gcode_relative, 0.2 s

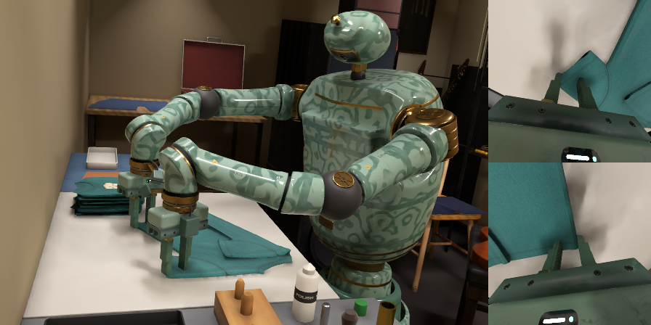R 639 -100 15, 0 0 -100, 97 26 0, 30. L 646 142 15, 1 -1 -100, -96 -26 -1, 30. Base. Camera 975 939 443, -49 -84 -24, -87 48 9

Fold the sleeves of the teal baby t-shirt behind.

T1 G91 G1 X-0.3 Y-0.8 Z-2.9
T2 G91 G1 X-0.1 Y-1.0 Z-2.7
